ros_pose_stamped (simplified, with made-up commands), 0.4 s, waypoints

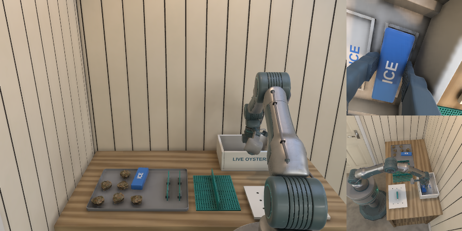R 681 175 39, -3 -4 -100, -94 -34 4, 49. Base. Camera -646 42 755, 87 35 -35, 37 -93 -2
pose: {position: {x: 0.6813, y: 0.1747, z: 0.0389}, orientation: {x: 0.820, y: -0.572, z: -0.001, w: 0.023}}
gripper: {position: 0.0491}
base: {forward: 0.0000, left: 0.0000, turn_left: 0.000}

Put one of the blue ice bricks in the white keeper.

pose: {position: {x: 0.6818, y: 0.1737, z: 0.0328}, orientation: {x: 0.820, y: -0.572, z: -0.017, w: 0.011}}
gripper: {position: 0.0397}
base: {forward: -0.0001, left: 0.0000, turn_left: 0.000}
